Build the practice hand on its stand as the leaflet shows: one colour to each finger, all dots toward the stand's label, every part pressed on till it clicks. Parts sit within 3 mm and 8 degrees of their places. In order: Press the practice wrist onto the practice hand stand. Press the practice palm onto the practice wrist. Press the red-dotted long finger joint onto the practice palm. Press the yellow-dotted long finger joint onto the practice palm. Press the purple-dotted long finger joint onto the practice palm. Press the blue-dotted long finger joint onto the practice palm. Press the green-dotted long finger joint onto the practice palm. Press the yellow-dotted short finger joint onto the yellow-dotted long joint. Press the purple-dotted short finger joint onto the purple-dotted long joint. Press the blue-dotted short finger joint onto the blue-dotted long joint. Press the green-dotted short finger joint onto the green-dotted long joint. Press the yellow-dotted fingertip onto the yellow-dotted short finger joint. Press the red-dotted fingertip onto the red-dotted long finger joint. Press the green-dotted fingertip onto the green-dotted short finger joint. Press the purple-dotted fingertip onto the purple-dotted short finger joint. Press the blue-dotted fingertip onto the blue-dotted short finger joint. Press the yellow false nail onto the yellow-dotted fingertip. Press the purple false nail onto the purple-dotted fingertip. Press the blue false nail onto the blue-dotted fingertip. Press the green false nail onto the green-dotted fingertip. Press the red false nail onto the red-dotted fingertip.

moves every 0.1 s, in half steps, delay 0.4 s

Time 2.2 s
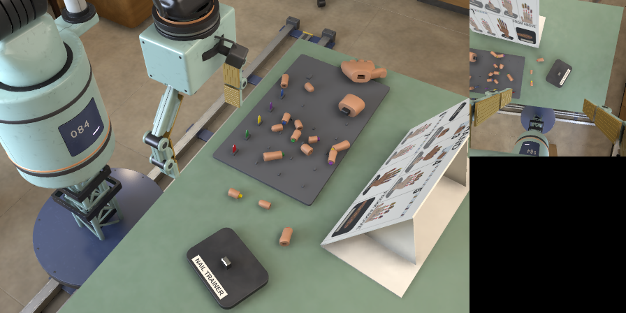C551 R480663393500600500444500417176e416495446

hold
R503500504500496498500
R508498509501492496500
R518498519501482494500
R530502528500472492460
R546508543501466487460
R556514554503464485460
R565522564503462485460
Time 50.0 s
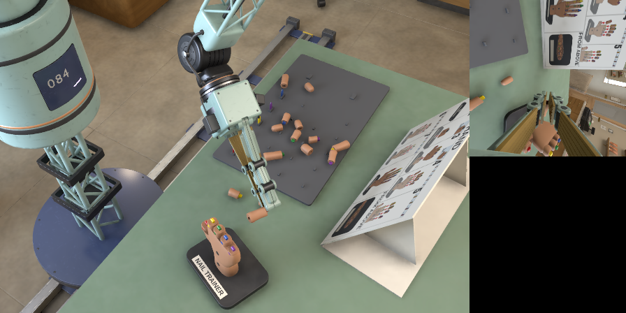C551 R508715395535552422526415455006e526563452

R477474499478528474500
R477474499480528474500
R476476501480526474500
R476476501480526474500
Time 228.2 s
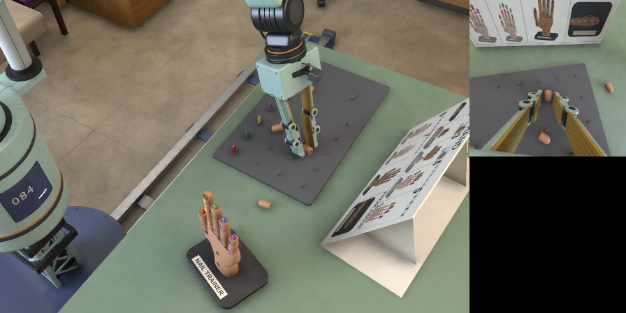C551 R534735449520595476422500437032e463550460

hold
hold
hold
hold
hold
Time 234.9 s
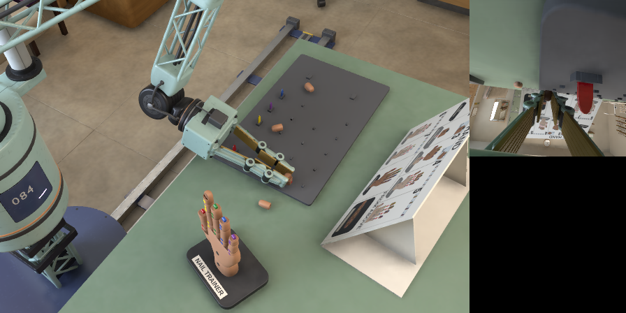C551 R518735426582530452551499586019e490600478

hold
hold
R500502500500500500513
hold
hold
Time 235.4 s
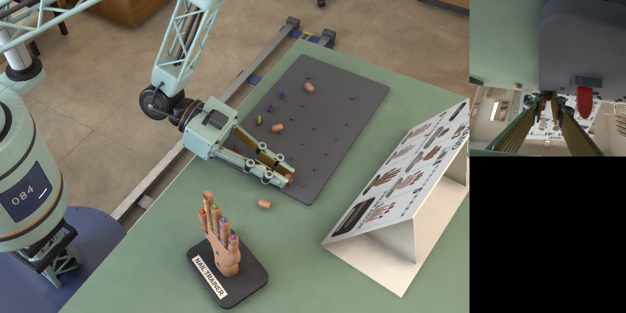C551 R518736426582531452551499586019e490600478

hold
hold
hold
R496492503
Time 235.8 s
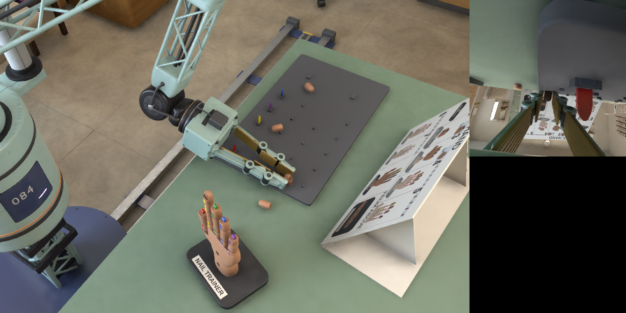C551 R518736426582530451551499586033e490601478

R491484506
R484474510
R480466510502502500500
R482462510505506503500
R487466507511508504500
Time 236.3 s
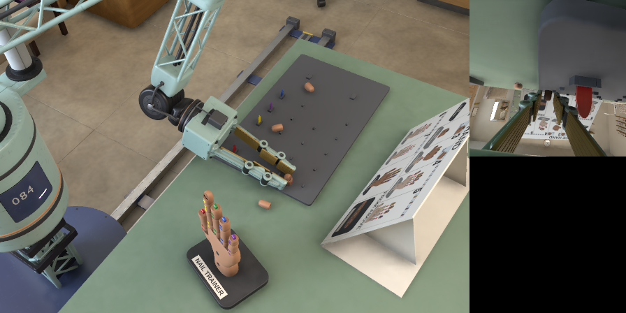C551 R517735427582531452551499586033e489599479

R500476500520512508500
R507484494529514510500
R511484492535514511500
R511486492537510513500
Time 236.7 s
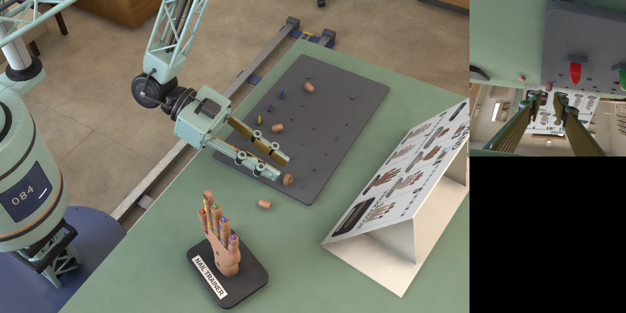C551 R514728429580533451553496584033e484588481

R512484487539504512500
R512484487541500512500
R511484485543498509500
R512484487542498507500
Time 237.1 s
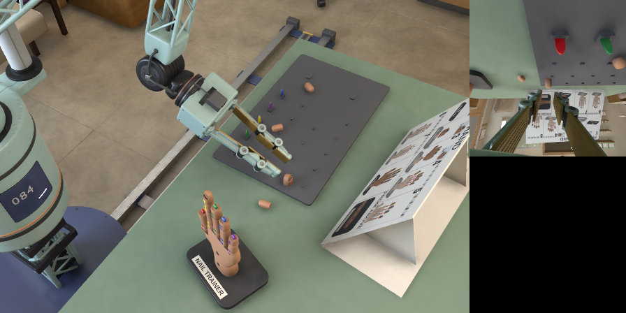C551 R515725427573548452562482577033e475568473

R512486487542498507500
R510488490542498507500
R508488490542498507500
R509490492542498507500
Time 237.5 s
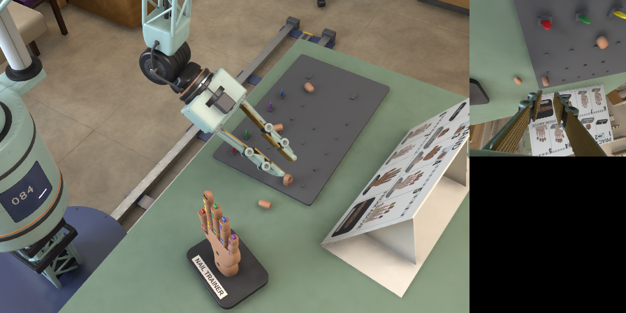C551 R518722425570563467564465568033e465550453

R506492491543500509500
R506494489541502510500
R504494489539504512500
R502494491537504513500
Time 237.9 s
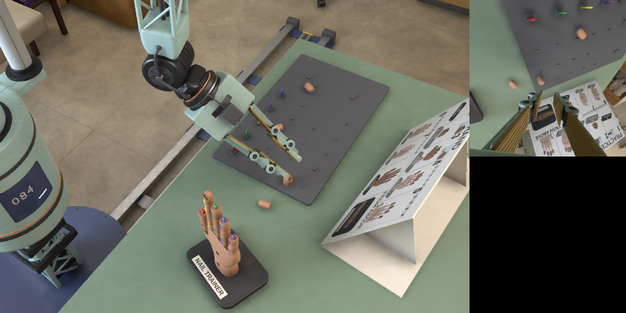C551 R520719423567573485566450556033e456540436

R500496490533506513500
R500496490531508512500
R499498494527508513500
R501500496525510513500
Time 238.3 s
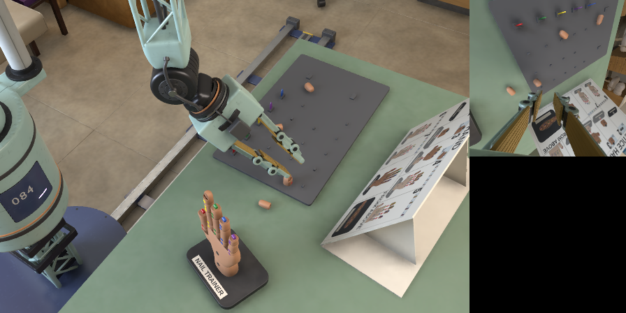C551 R521718421561579502573443538033e449535422

R499500496523510513500
R501500496521510514500
R499502496519512514500
R502500500517512513500
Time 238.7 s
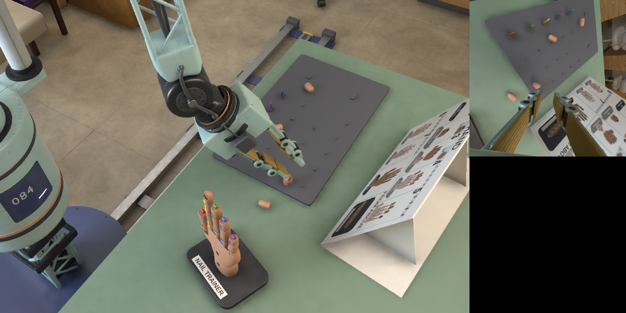C551 R521718420554583514580444522033e446533415

R502500498515512513500
R502500498515512513500
R502502498515514513500
R502500498515514513500
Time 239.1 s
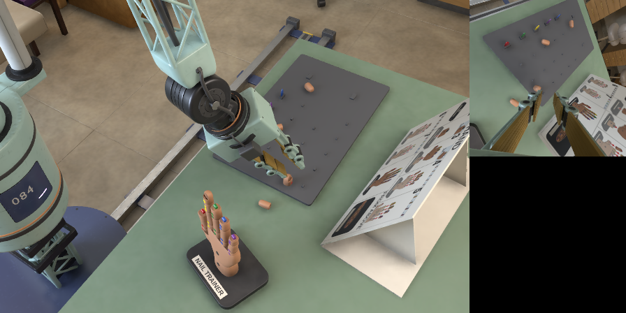C551 R521718419548585521586450507033e445533411

R500500498515514515500
R502500498515514515500
R502500498515514515500
R500498498513514516500
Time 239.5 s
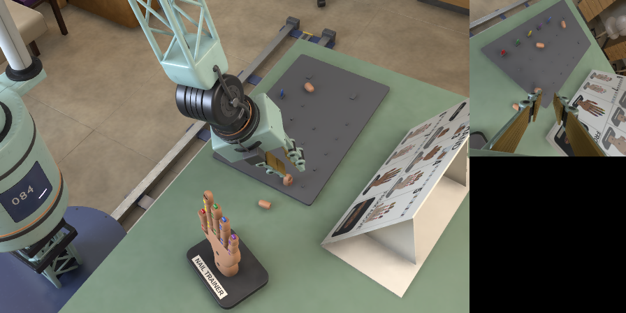C551 R521718419542587525591458494033e445534409

R500498498514514518500
R502500500514514518500
R502500500512514520500
R500498500512514520500
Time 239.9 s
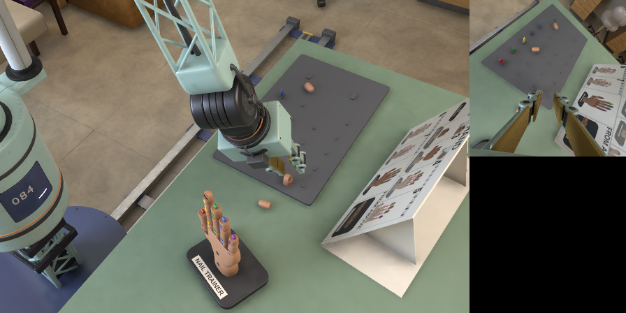C551 R521718418535589531593470481033e445535407

R500498500511514522500
R500502498509512525500
R500502498506512527500
R500504498501512526500
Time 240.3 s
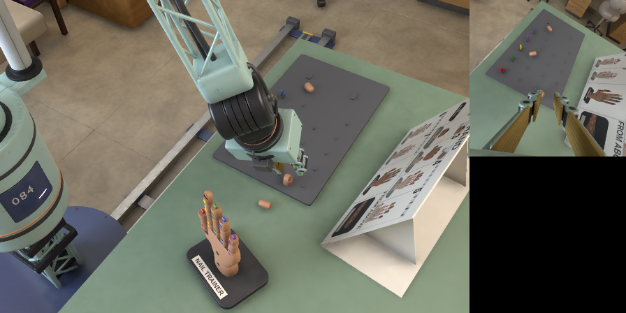C551 R521717418526590535594485469033e447537405

R502514502499512525500
R505526505498510521500
R506530507
R503520505499502504500
